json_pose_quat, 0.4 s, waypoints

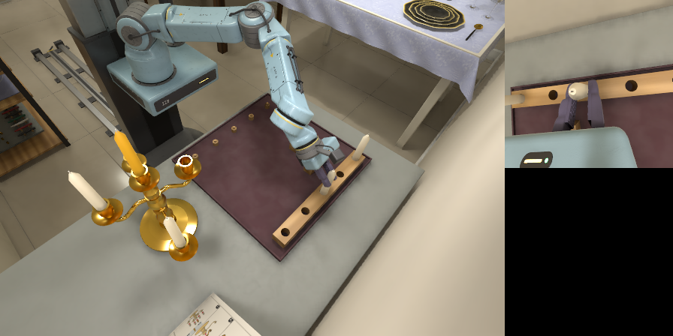R 827 19 100, 72 3 -70, 4 -100 0, 17. Camera 942 -390 684, -39 42 -82, 72 70 2
{"arm": {"position": [0.827, 0.019, 0.100], "rotation": [0.006, -0.921, -0.019, -0.388], "gripper": 0.017}}

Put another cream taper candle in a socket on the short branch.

{"arm": {"position": [0.823, 0.015, 0.150], "rotation": [0.005, -0.921, -0.018, -0.388], "gripper": 0.000}}
